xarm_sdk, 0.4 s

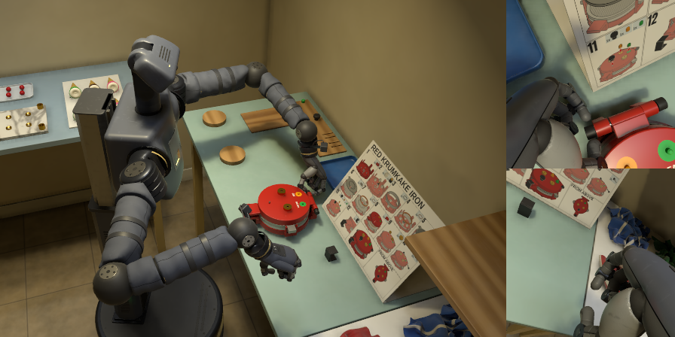R 451 -397 182, 0 1 -100, 98 18 0, 12, tips 18 28 107, 17 66 108, 7 43 74, -10 40 66, -21 39 59. L 557 53 51, -37 -56 -74, -81 -20 55, 14, tips 17 -26 106, 18 -66 108, 6 -44 68, -10 -41 59, -22 -40 53. Base. Camera 373 -1249 1295, -1 75 -66, 100 4 4
right.set_servo_cartesian([451.0, -397.0, 182.2, -180.0, -0.4, 100.2])
right.set_gripper_position(108)
right.move_thumb(17.6, 27.6, 106.6)
right.move_index(17.5, 66.3, 108.0)
right.move_middle(6.6, 43.4, 74.0)
right.move_ring(-10.3, 40.2, 65.8)
right.move_little(-21.5, 38.6, 59.3)
left.set_servo_cartesian([557.3, 53.2, 50.7, 143.4, -22.3, -60.2])
left.set_gripper_position(122)
left.move_thumb(17.1, -26.5, 106.4)
left.move_index(17.9, -66.3, 108.3)
left.move_middle(6.4, -44.2, 67.7)
left.move_ring(-9.9, -40.9, 59.3)
left.move_little(-21.6, -39.8, 53.5)
base.move(0.0, 0.0, 0.0)

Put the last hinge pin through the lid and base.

right.set_servo_cartesian([450.8, -397.2, 182.2, -180.0, -0.4, 100.2])
right.set_gripper_position(111)
right.move_thumb(17.6, 26.9, 106.7)
right.move_index(18.1, 67.1, 108.0)
right.move_middle(6.6, 43.2, 73.3)
right.move_ring(-9.9, 39.9, 65.5)
right.move_little(-21.1, 38.5, 58.6)
left.set_servo_cartesian([553.9, 61.9, 54.7, 143.5, -22.2, -60.2])
left.set_gripper_position(143)
left.move_thumb(17.0, -23.4, 105.8)
left.move_index(18.0, -67.2, 108.2)
left.move_middle(6.4, -43.2, 74.0)
left.move_ring(-9.9, -41.9, 63.3)
left.move_little(-20.8, -38.6, 59.5)
